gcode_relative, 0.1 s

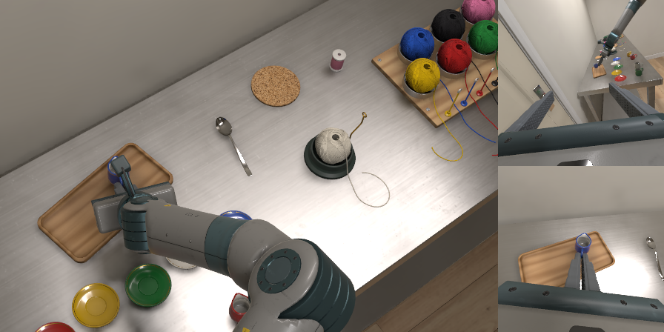R 655 -637 57, 64 -20 -74, -31 -95 0, 4. L 575 44 280, 34 -91 -24, -93 -29 -25, 128. Camera 16 -310 1354, 37 -36 -86, -60 -80 8

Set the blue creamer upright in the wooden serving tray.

T1 G91 G1 X0.3 Y0.1 Z-4.9 A0.0 B0.0 C0.0 S0.4
